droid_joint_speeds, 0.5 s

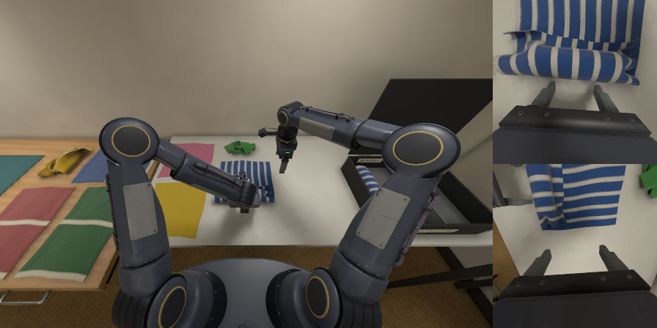R joints 7 38 33 83 -39 76 -55, 517 -143 172, 0 0 -100, 100 1 0, 95. L joints -11 47 32 122 -84 51 106, 387 7 38, 34 0 -94, 0 -100 0, 75. Torso joints 495. Base. Head 0 49. Camera 52 -1 686, 66 0 -75, 0 -100 0

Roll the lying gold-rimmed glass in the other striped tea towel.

[0.00, 0.00, 0.00, 0.00, 0.00, 0.00, 0.00, 0.14, 0.04, -0.02, 0.01, -0.10, 0.09, 0.01, -0.17, 0.32, 0.000, 0.000, 0.000, 0.000, 0.00, 0.00]
